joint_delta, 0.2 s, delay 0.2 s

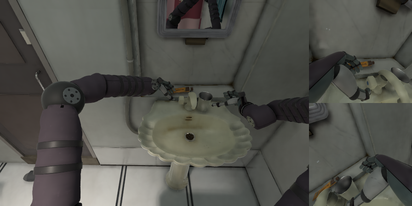R joints 28 24 0 104 120 23 -85, 683 -331 1013, 59 59 -55, 71 -71 0, 99, tips 15 -15 140, 21 99 141, 4 99 140, -12 100 136, -27 99 124. L joints -1 52 23 84 -9 2 27, 747 -92 989, 1 -76 -64, -100 0 -1, 57, tips 15 -6 139, 21 -78 141, 4 -78 141, -12 -79 136, -28 -81 121. Torso joints 542. Camera 56 0 1590, 72 1 -70, 2 -100 0

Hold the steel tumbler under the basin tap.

R454553468486601518416490t500506502i500497500m500498500r500496500l500500497 L500501500500500500500501t500500500i500501500m500500500r500501500l500501500
